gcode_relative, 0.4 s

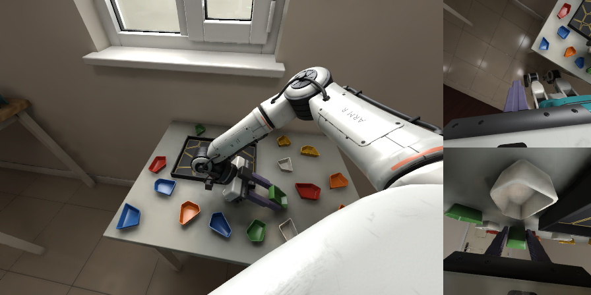R 287 -304 28, -55 -67 -50, 77 -64 0, 50. L 326 297 321, 0 0 -100, 0 -100 0, 0. Base. Head -28 46. Camera 141 -37 517, 62 -33 -72, -47 -88 0

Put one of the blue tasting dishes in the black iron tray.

T1 G91 G1 X3.7 Y5.5 Z-3.3 A-0.1 B0.1 C0.0 S48.2
T2 G91 G1 X0.0 Y0.0 Z0.0 A0.0 B0.0 C0.0 S0.3
